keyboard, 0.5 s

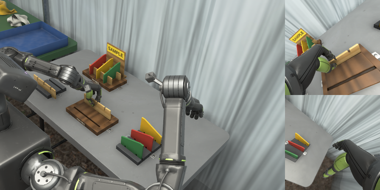R 196 653 751, 0 100 0, 65 0 76, 96, tips 15 -12 123, 21 106 124, 4 106 125, -13 107 122, -28 104 102. L -128 889 1102, 11 99 1, -68 8 -73, 2, tips 15 -37 124, 23 -54 125, 6 -54 125, -10 -43 56, -22 -41 51. Base. Camera 945, 6 60 80, 99 -11 0

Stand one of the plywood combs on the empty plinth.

L> d1 f3 s1 i1 j1 x2 thumb -1 1 1
